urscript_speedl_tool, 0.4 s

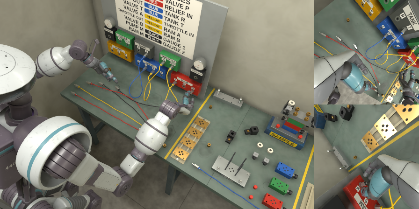R 211 1156 911, 36 7 93, 28 94 -19, 37, tips 21 29 153, 33 86 155, 9 87 154. L -224 1045 942, 74 35 -58, 2 -87 -50, 16, tips 22 -33 153, 23 -84 155, 9 -55 92. Base. Camera 2067, 1 80 59, 100 -2 0

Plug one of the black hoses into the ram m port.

speedl(in_tool([-0.012, 0.008, 0.017, 0.00, 0.00, 0.00]), a=5) # right
rq_move(176) # right
set_thumb([0.000, 0.000, 0.000]) # right
set_index([0.000, 0.000, 0.000]) # right
set_middle([0.000, 0.000, 0.000]) # right
speedl(in_tool([0.000, 0.000, 0.000, 0.00, 0.00, 0.00]), a=5) # left
rq_move(222) # left
set_thumb([0.000, 0.000, 0.000]) # left
set_index([0.000, 0.000, 0.000]) # left
set_middle([0.000, 0.000, 0.000]) # left
set_base([0.000, 0.000, 0.000])
